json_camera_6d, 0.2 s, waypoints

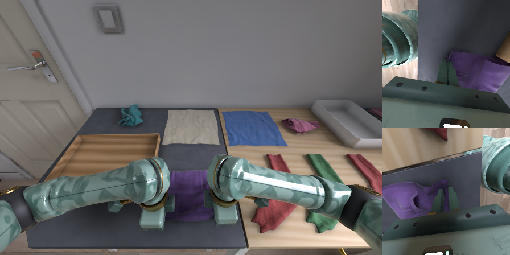R 78 249 453, 0 73 68, 1 68 -73, 12. L -87 257 444, 0 75 66, 1 -66 75, 2. Base. Head 0 42. Camera 501, 0 -74 -67
{"right": {"position": [0.078, 0.249, 0.453], "rotation": [1.000, -0.012, 0.008, 0.013, 0.681, -0.732], "gripper": 0.012}, "left": {"position": [-0.087, 0.257, 0.444], "rotation": [-1.000, 0.000, 0.008, 0.006, -0.664, 0.748], "gripper": 0.002}, "base": [0.000, 0.000, 0.000], "head": [-0.002, 0.733]}

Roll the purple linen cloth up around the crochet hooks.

{"right": {"position": [0.079, 0.252, 0.454], "rotation": [1.000, -0.011, 0.008, 0.013, 0.675, -0.738], "gripper": 0.012}, "left": {"position": [-0.087, 0.258, 0.446], "rotation": [-1.000, -0.002, 0.007, 0.007, -0.663, 0.748], "gripper": 0.001}, "base": [0.000, 0.000, 0.000], "head": [-0.002, 0.734]}
